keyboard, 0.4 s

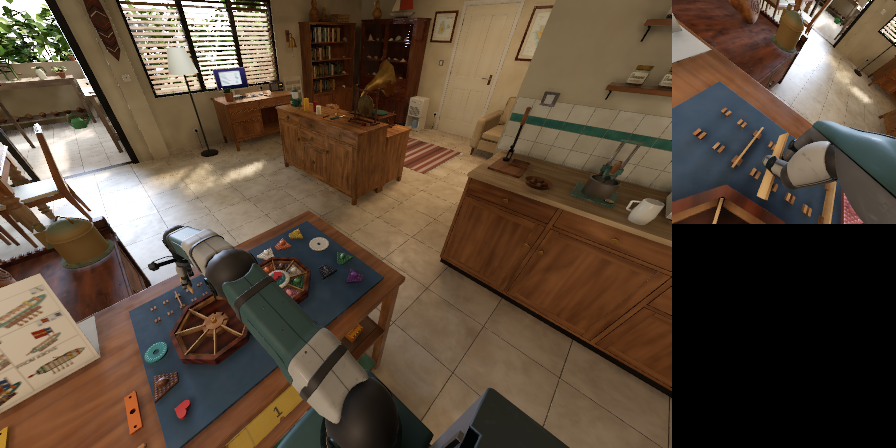R -518 714 566, 15 94 -30, -59 33 74, 0, tips 38 49 119, 20 46 120, 5 40 64. Base. Camera 1650, 0 61 79, 100 0 0

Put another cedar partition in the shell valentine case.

> d102 r7 s41 i9 q32 l7
